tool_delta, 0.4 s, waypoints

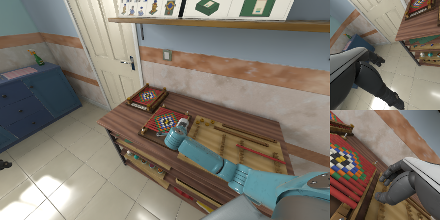R 103 526 431, 16 93 33, 43 -37 82, 27, tips 15 26 124, 24 67 125, 6 68 125. L -430 327 87, 0 100 0, 37 0 -93, 96, tips 15 12 123, 21 -106 124, 4 -106 125. Base. Head -22 41. Camera 1432, 0 65 76, 100 0 0

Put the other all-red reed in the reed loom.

R354533514517499500501t500500500i500501501m500500500 L500500500500500500500 E500500
